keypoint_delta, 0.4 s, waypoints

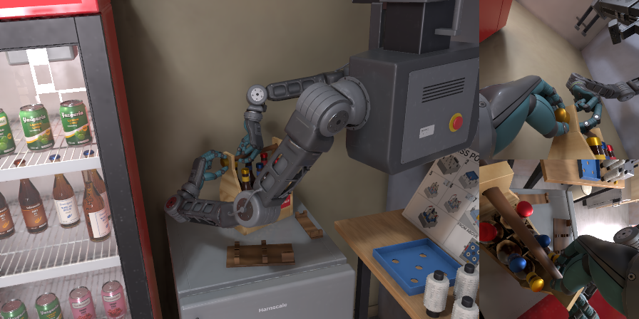R -26 574 1386, -64 76 8, 50 50 -71, 12, tips 16 31 124, 24 57 125, 7 58 125, -10 43 56. L -89 573 1348, 81 1 59, 16 96 -23, 24, tips 15 -25 125, 23 -64 125, 6 -63 125, -10 -43 56. Base. Camera 843, -2 39 92, 100 6 0

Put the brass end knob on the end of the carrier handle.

R499501500507506491495494508t502518495i499495498m499491496r500500500 L492503496510498486495501509t500503500i500497500m500497500r500501501 B500500500
